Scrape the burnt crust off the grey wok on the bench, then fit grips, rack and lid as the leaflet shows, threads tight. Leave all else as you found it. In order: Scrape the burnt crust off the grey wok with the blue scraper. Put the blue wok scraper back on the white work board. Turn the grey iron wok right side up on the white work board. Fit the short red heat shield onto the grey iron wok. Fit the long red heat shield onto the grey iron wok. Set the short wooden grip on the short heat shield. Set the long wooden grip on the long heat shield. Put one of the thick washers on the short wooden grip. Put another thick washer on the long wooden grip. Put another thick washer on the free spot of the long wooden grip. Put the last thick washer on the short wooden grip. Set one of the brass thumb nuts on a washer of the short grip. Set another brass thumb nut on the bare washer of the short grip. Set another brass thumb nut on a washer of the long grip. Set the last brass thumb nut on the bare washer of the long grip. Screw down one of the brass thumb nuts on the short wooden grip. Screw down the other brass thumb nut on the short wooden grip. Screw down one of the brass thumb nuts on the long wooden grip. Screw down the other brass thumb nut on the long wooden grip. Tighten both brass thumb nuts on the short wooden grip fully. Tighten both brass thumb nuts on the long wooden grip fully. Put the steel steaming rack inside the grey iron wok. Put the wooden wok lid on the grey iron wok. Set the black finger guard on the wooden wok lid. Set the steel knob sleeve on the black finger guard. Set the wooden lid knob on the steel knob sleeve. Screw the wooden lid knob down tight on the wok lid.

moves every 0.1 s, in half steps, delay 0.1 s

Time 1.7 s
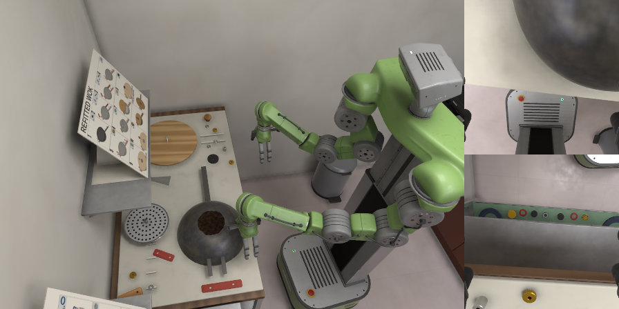C551 R539803504500600500524500403126t518426647i518574647m482574647r482426647e604763470 L515803389500600500476500597126t518574647i518426647m482426647r482574647e589755377

R501498499 L501498499
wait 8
Lt500499500i500501500m500501500r500499500
R501498499500506500500t500506500i500494500m500494500r500506500 L503498494500496500500t500494500i500506500m500506500r500494500
R498498496500516500500t500512500i500489500m500489500r500511500 L504496487501490501500t500489500i500512500m500512500r500488500
R496498493500530500500t500511500i500489500m500489500r500511500 L505490477501482501500t500489500i500511500m500511500r500489500
R490498490500544500500t500509499i500490499m500490499r500510499 L505486466503474500500t500491500i500511500m500511500r500489500
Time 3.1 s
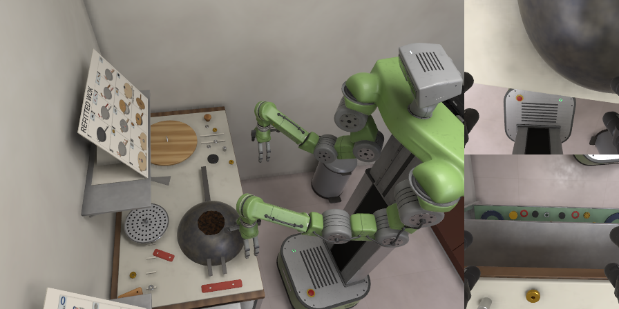C551 R538802504500600500516500401113t518435647i518565647m482565647r482435647e604763470 L515802387500600500472500596114t518565647i518436647m482436647r482564647e590755376

R486498489501556501500t500506500i500489500m500489500r500511500 L506482456504466501500t500494500i500511500m500511500r500489500
R484498488501564501500t500505500i500489500m500489500r500511500 L505482450504462501500t500495500i500511500m500511500r500489500
R483498486500566500500t500505500i500488500m500488500r500512500 L505480447504458501500t500495500i500511500m500511500r500489500
R483498486499568501500t500507500i500489497m500489497r500511497 L505480447503458500500t500493500i500511500m500511500r500489500
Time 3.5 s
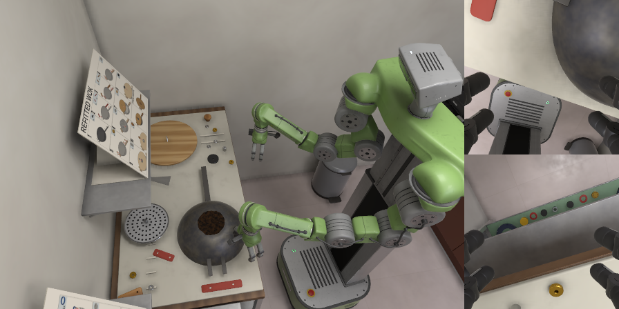C551 R534803501501600500470500404089t518445647i518550647m482550647r482450647e602759470 L516798377499600503446496584089t518555647i518450647m482450647r482550647e591755372

R483496486499568501500t500508500i500489492m500489492r500511492e489494503 L505480447501458501500t500492500i500511500m500511500r500489500
R484498488500566500500t500508500i500487486m500487486r500513486e487500502 L505482447503458503500t500491500i500511500m500511500r500489500
R483498489500566500500t500509496i500490487m500490487r500510487e486498503 L505480447504458501500t500491500i500512500m500512500r500488500
R484498488500568500500t500509492i500496493m500496493r500504493e486498503 L505478447504458501500t500491500i500512500m500512500r500488500
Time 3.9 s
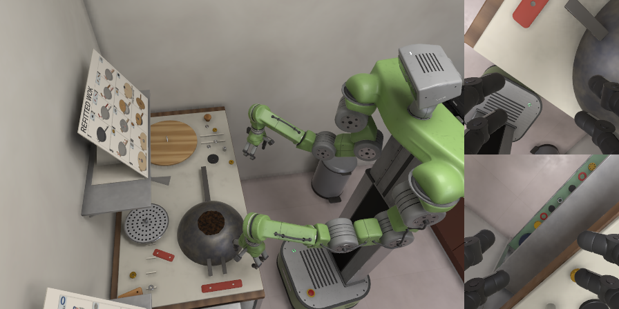C551 R530802499501600500430500429061t518456646i518533634m482533634r482467634e600758471 L516795367496600505424494565065t518544647i518464647m482464647r482536647e592756367

R483496486501568501500t500509490i500499497m500499497r500501497e487496502 L505480447503458500500t500491500i500505500m500505500r500495500
R484498488500568500500t500505493e487498502 L505482447503460500500t500489500i500505500m500505500r500495500
R483496489500568500500t500504494e486500503 L505478447504460501500i500502500m500502500r500498500e501486479
R483498489499568501500t500503495e484502502 L507480449504458501500t500492498i500515496m500515496r500485496e502486477
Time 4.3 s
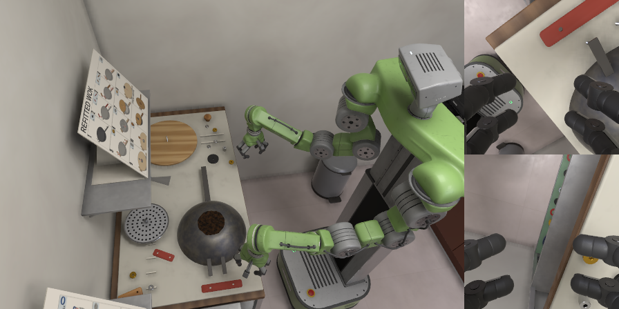C551 R526802496501600500405501470051t518465635i518532631m482532631r482468631e597757471 L517791356494600507408492539045t518532647i518471647m482471647r482529647e593755363

R484498488501566501500t500504496e487502502 L507480449503458500500t500498500i500502500m500502500r500498500e501484479
R484500488500566500500t500502501i500495499m500495499r500505499e486496500 L505482447503458500500t500496499i500504499m500504499r500496499
R483498486500568500500t500500501i500499500m500499500r500501500 L505480447506460500500t500498500i500495501m500495501r500505501
R481496488499568501500t500500498i500501500m500501500r500499500e486496500 L504482449507460498500
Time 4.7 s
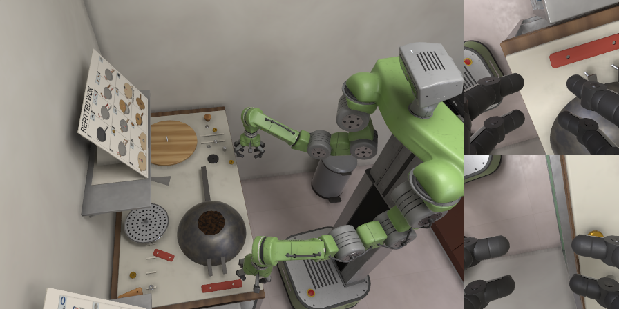C551 R523802494501600500401501510046t518468633i518530630m482530630r482470630e595757471 L518787347492599507401491514035t518528646i518477646m482477646r482523646e593752360

R483498486500568503500e486498500 L504480449507458498500t500500501i500496501m500496501
R483498489501568501500t500501498e486496500 L507480449507458498500
R484496488500568500500e483496501 L507478449506458500500
R484498488500568500500e483498501 L507482449507460498500
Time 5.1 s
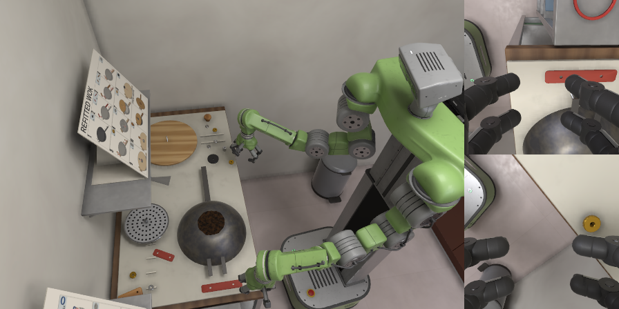C551 R519802491500600500420500561047t518468630i518531630m482531630r482469630e591756471 L519783335490599510402492480038t518527647i518473647m482473647r482526646e592751353

R484498488500566500500e484494499 L504480449507460498500
R483498489500566500500e483496501 L505478447507460498500
R483498489499568501500e483496501 L507480449507458498500
R483498489499568501500e486492500 L507480449507458498500
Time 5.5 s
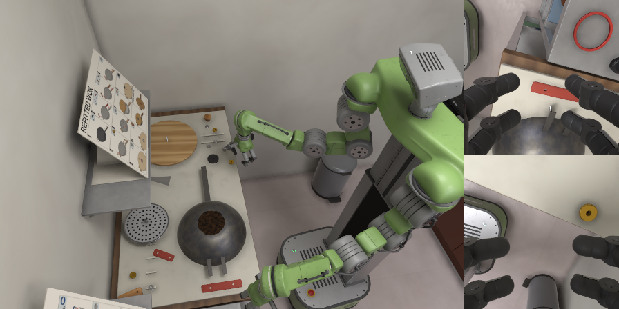C551 R515802489501600500457500590047t518469630i518532630m482532630r482468630e588755471 L519779324488599512412495453038t518527647i518473647m482473647r482526646e591749348

R481496488501568501500e484488499 L505480450506458500500
R484498488501568501500e484496499 L505482450504460498500
R484498488500568500500e484498499 L506482453504464498500
R483498489499566501500 L506484462504470498500
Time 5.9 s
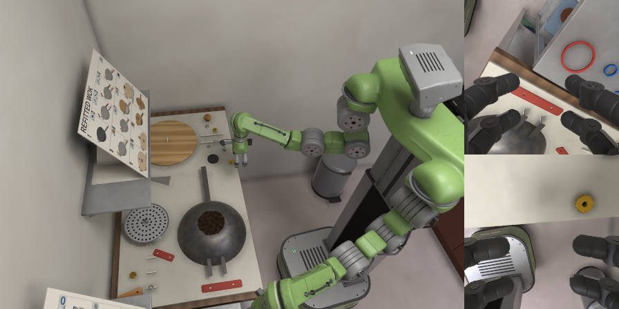C551 R511802487500600500498500600047t518469630i518532630m482532630r482468630e586753471 L520776315486598512427498432038t518527647i518473647m482473647r482526646e590747344

R484498491500560500500 L505488474504478498500
R488498492500552500500 L504492484503486500500
R491496495500538500500
R496498496499524501500
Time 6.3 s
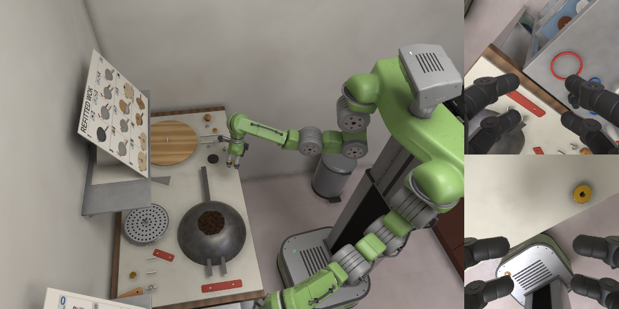C551 R508801485500600500538500593047t518469630i518532630m482532630r482468630e583751471 L520774310485598513437500422038t518527647i518473647m482473647r482526646e589746340

hold
R501500501501504501500
L503498500
R503500500500500500500
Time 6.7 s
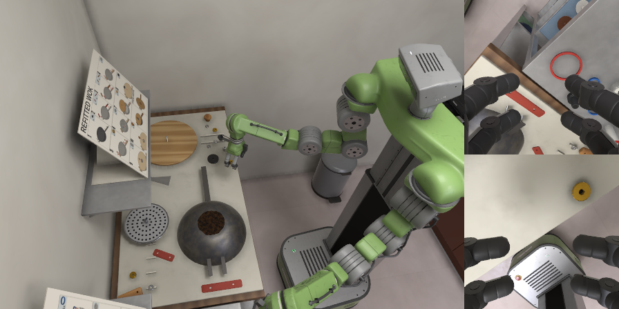C551 R507801484500600501545500589047t518469630i518532630m482532630r482468630e583750471 L520774310484598513437500422038t518527647i518473647m482473647r482526646e589746340

hold
hold
R501498501
hold
hold
L504496501
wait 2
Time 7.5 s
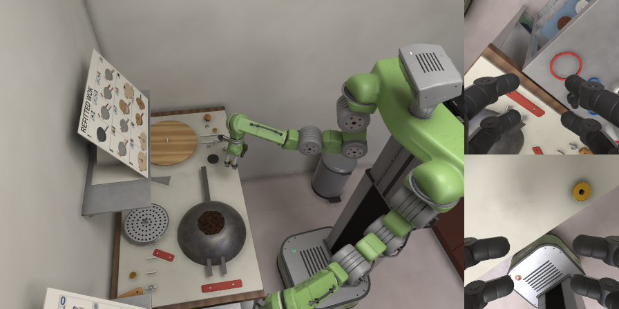C551 R507801484500600500544500590047t518469630i518532630m482532630r482468630e583750471 L521774310484598513437500422038t518527647i518473647m482473647r482526646e589745340

hold
hold
B501495503
B502487509
L502498504 B504476516
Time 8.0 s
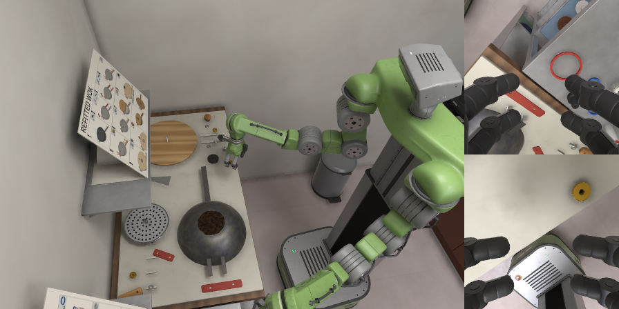C551 R507801484500600500544500590047t518469630i518532630m482532630r482468630e581750472 L521774310484598513437500422038t518527647i518473647m482473647r482526646e589745341

B506466522
B508457528
B510449533
B511443537
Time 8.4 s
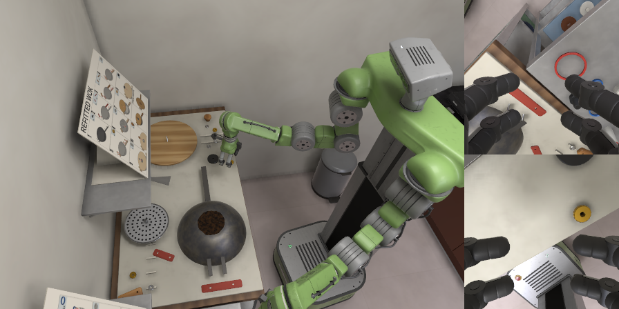C551 R497801489500600500538500593047t518469630i518532630m482532630r482468630e571750483 L523774316483598512443500418038t518527647i518473647m482473647r482526646e588745353

B512439540
B512436542
B513434544
B513434544
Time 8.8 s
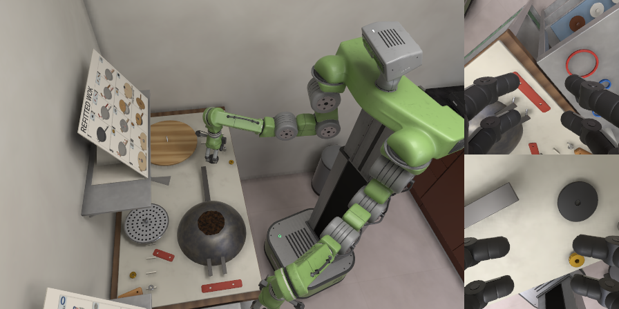C551 R481801494500600500528500596047t518469630i518532630m482532630r482468630e557750494 L524774325482598510451500413038t518527647i518473647m482473647r482526646e586745366

B513435543
B512438540
B511443538
B510449534
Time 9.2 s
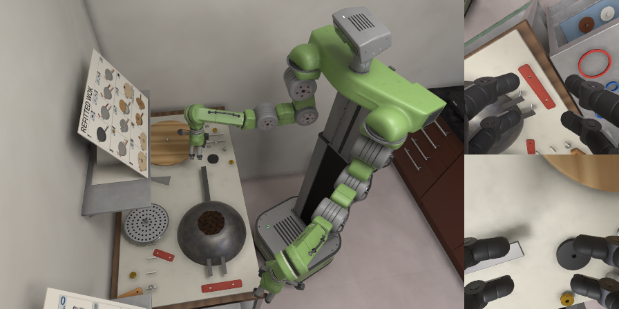C551 R462801498500600500517500599047t518469630i518532630m482532630r482468630e538750507 L525774336481598508462500407038t518527647i518473647m482473647r482526646e582746384

B508457529
B507465523
B505475517
B503485510
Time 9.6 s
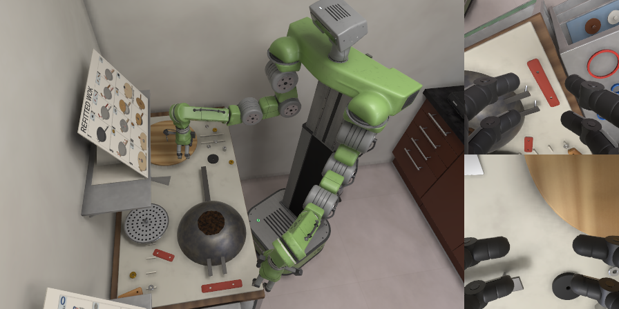C551 R447802500500600500508500600047t518469630i518532630m482532630r482468630e523750515 L524774343481598506470500404038t518527647i518473647m482473647r482526646e578746396

hold
hold
hold
hold
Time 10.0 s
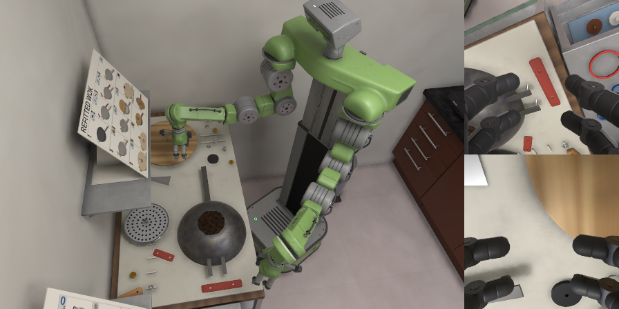C551 R445802500500600500506500600047t518469630i518532630m482532630r482468630e520750516 L524774344481598506472500404038t518527647i518473647m482473647r482526646e576746398

hold
hold
R494508497499500501500
R490516488497500506500
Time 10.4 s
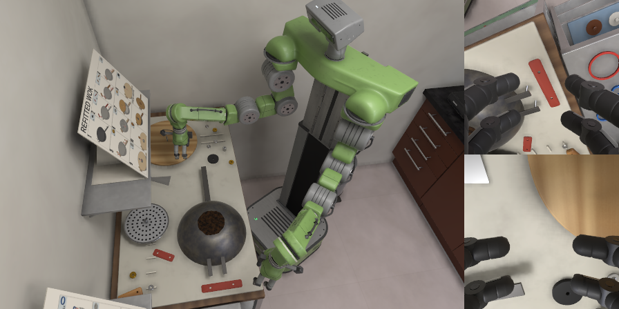C551 R445801499500600500506500600047t518469630i518532630m482532630r482468630e519751516 L524774344481598506472500404038t518527647i518473647m482473647r482526646e576745398

R476532472496500513500
R465546459495500517500
R452560449494500521500
R439568443494500521500
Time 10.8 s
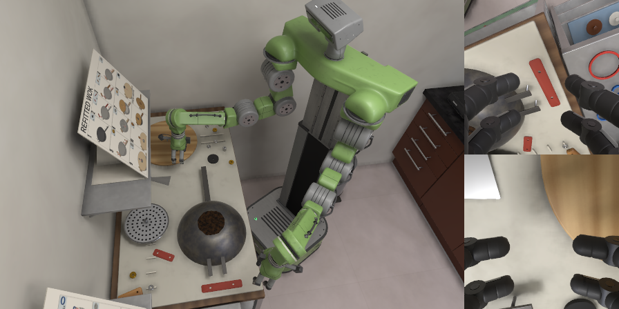C551 R439809493492600497506503600047t518469630i518532630m482532630r482468630e518756514 L525774344481598506472500404038t518527647i518473647m482473647r482526646e576746398

R425566446498500511500
R416556452500500500500
R418536462502500489500
R428522471504500484500
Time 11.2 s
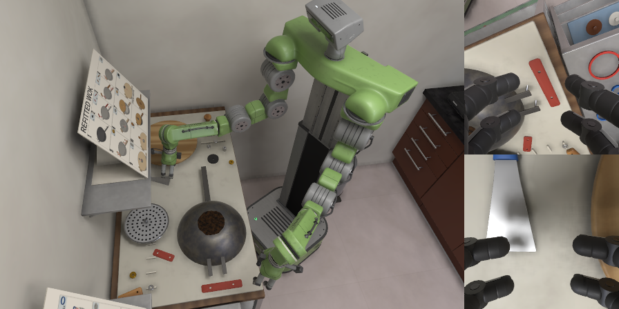C551 R424822482488599496506504600047t518469630i518532630m482532630r482468630e501755507 L525774344481598506472500404038t518527647i518473647m482473647r482526646e576746398

R443510482504500484500
R460504490504500487500
R477498495503500491500
Re477490492
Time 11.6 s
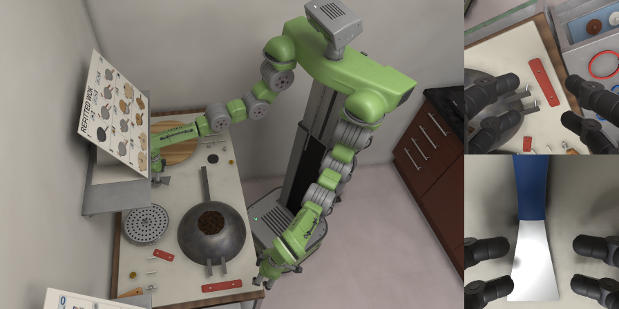C551 R413825478499600499507501600047t518469630i518532630m482532630r482468630e487746503 L524774344481598506472500404038t518527647i518473647m482473647r482526646e576746398

hold
hold
R501496501
hold
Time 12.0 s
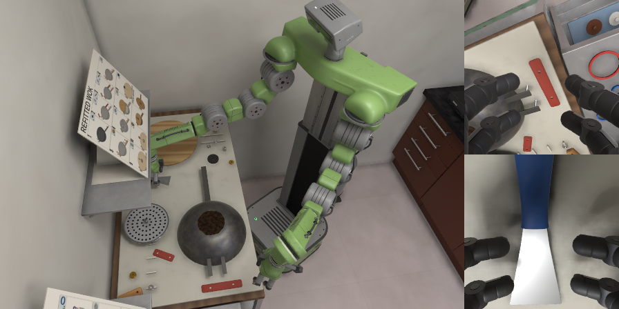C551 R412825478500600500506500600047t518469630i518532630m482532630r482468630e484745502 L525774344481598506472500404038t518527647i518473647m482473647r482526646e577745398

hold
R504496501
hold
hold
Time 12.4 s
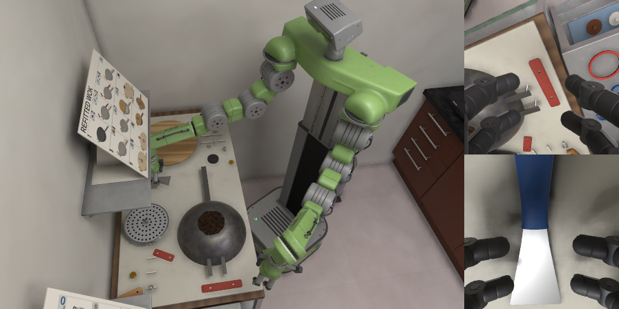C551 R412825478500600500506500600047t518469630i518532630m482532630r482468630e484745502 L524774344481598506472500404038t518527647i518473647m482473647r482526646e576745398

hold
hold
R507502498
R513506495500502500500
R517512491500504500500
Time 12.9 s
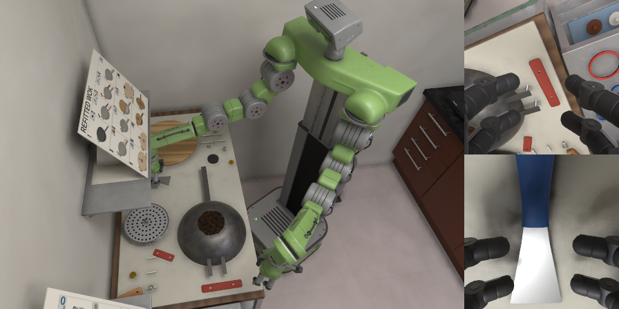C551 R413825478500600500507500600047t518469630i518532630m482532630r482468630e485745502 L524774344481598506472500404038t518527647i518473647m482473647r482526646e576745398

R517514491
R511512494
R506510500
hold
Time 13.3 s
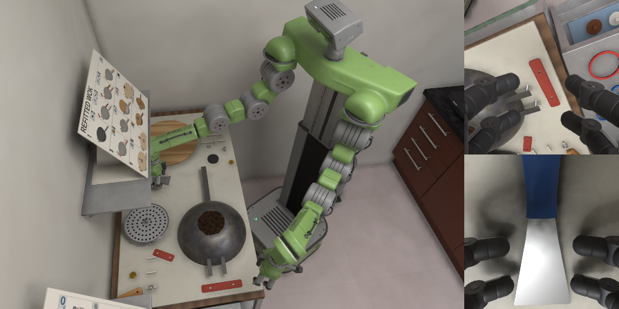C551 R415828476500600500508500600047t518469630i518532630m482532630r482468630e486747501 L525774344481598506472500404038t518527647i518473647m482473647r482526646e576745398

hold
hold
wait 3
R504498501
hold
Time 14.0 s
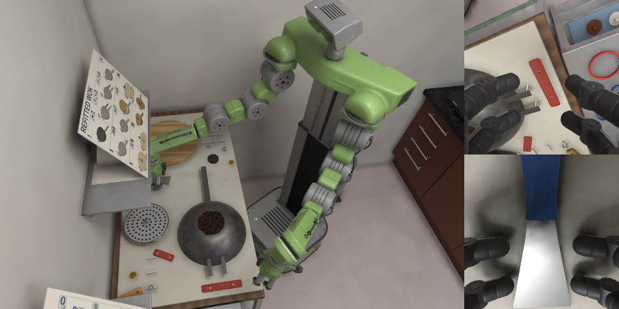C551 R415828476500600500508500600047t518469630i518532630m482532630r482468630e486747501 L525774344481598506472500404038t518527647i518473647m482473647r482526646e576745398

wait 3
R503500500
R503502500
R503504500
R503506503
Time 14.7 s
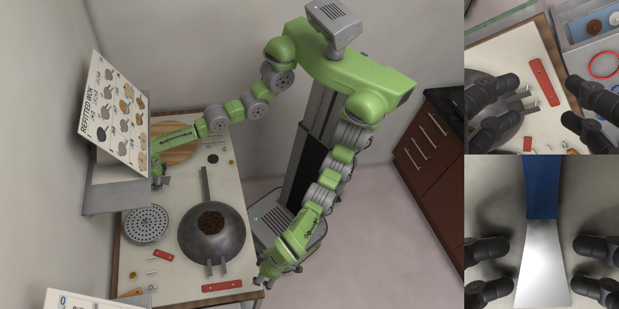C551 R415829476500600500508500600047t518469630i518532630m482532630r482468630e486747501 L525774344481598506472500404038t518527647i518473647m482473647r482526646e576745398

R503506503
R503506503
R503498500
hold
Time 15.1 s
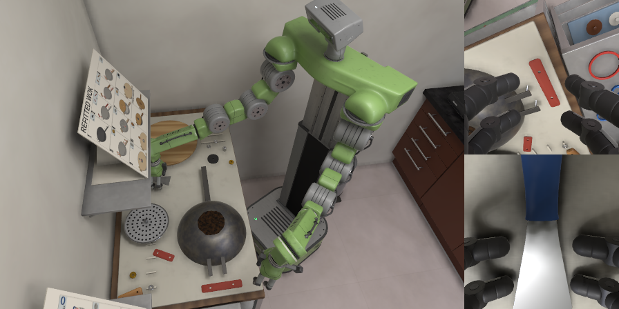C551 R415829476500600500508500600047t518469630i518531630m482531630r482468630e486748501 L525774344481598506472500404038t518527647i518473647m482473647r482526646e576745398

R501498501
hold
hold
hold
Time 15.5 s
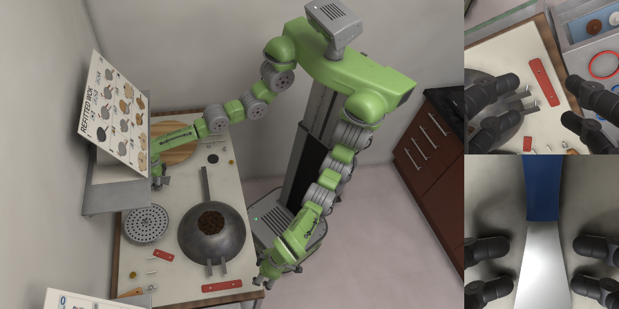C551 R415829476500600500508500600047t518469630i518532630m482532630r482468630e486747501 L525774344481598506472500404038t518527647i518473647m482473647r482526646e576745398

R504498501t500503500i500496500m500496500r500504500
Rt500504500i500495500m500495500r500505500
Rt500506500i500495500m500495500r500505500
Rt500505500i500495500m500495500r500505500
Ri500495500m500501500r500499500
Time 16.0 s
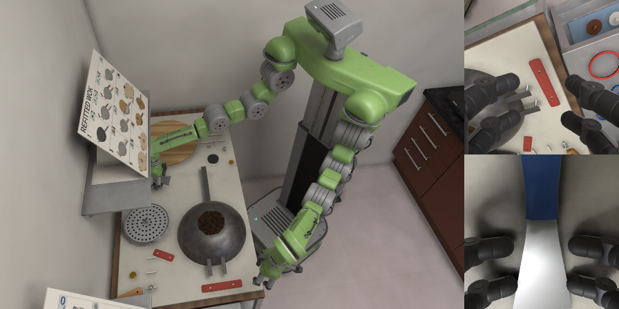C551 R416829476500600500508500600037t518474630i518527630m482528631r482472631e486748501 L524774344481598506472500404038t518527647i518473647m482473647r482526646e576745398

Rt500502500i500495500m500501500r500499500
Rt500502500i500495500
Rt500502500i500495500
Rt500502500i500500501
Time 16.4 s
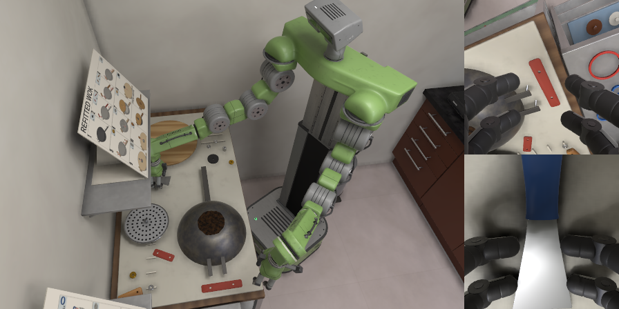C551 R416829476500600500508500600028t518477630i518521630m482528631r482471631e486748501 L525774344481598506472500404038t518527647i518473647m482473647r482526646e576745398

Rt500502500i500501500
Rt500502500
Rt500502500
Rt500502500
R501500501
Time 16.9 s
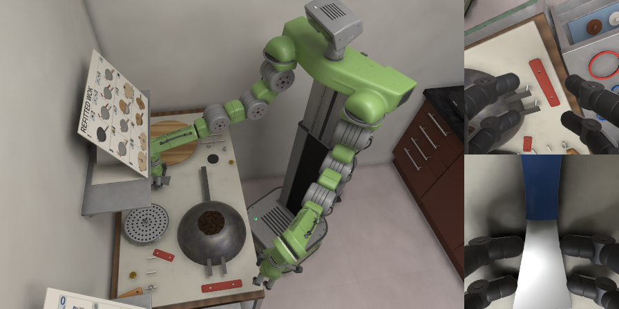C551 R415829476500600500508500600026t518480631i518522631m482529631r482471631e486748501 L525774344481598506472500404038t518527647i518473647m482473647r482526646e576745398

R503502503t500500499i500494498m500494498r500506498
Rt500504497i500487494m500487495r500513495
R504502501t500509495i500482491m500481492r500518492
Rt500506497i500489495m500488496r500513496
Rt500503499i500495499m500493498r500509497
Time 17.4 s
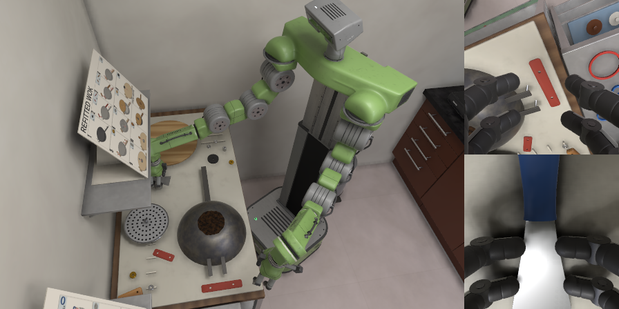C551 R415829476500600500508500600021t518481629i518518628m482525629r482473630e486748501 L525774344481598506472500404038t518527647i518473647m482473647r482526646e576745398

Rt500499501i500499501m500497500r500505499
R503502500r500504499
Rt500499500m500497499
hold
R504500501
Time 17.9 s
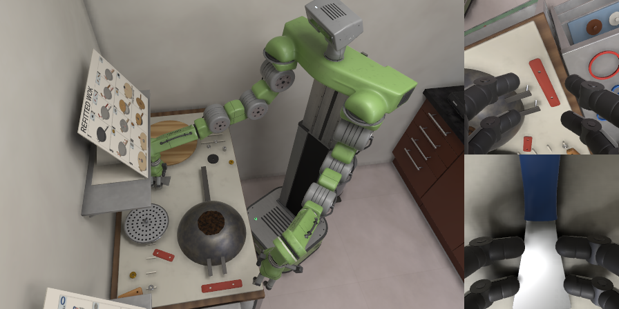C551 R415829476500600500508500600023t518480629i518519629m482526630r482473630e486748501 L525774344481598506472500404038t518527647i518473647m482473647r482526646e576745398

hold
Ri500498500
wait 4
R503498500
R503494500
R503486500
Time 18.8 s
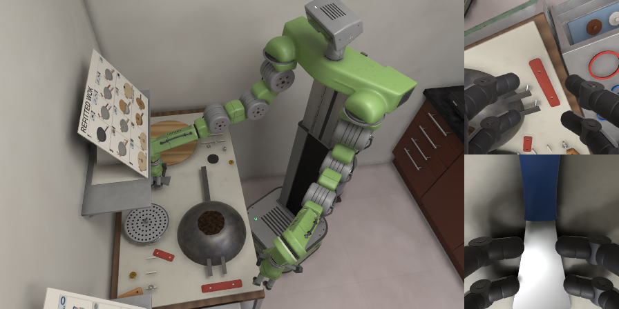C551 R415829476500600500508500600023t518480629i518518629m482526630r482473630e486748501 L525774344481598506472500404038t518527647i518473647m482473647r482526646e576745398

R504478501
R503476503i500498499
R501480501
R501486501
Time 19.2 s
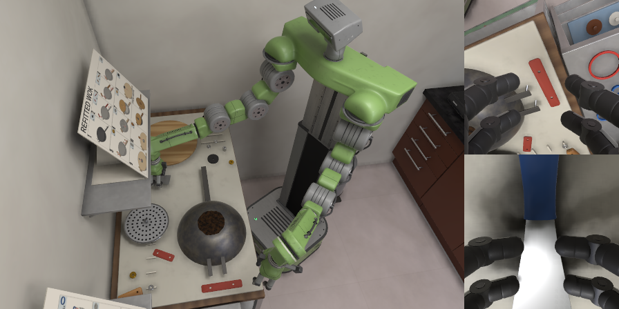C551 R416826476500600500508500600023t518479630i518518629m482526630r482473630e487746501 L524774344481598506472500404038t518527647i518473647m482473647r482526646e577745398

hold
hold
hold
hold
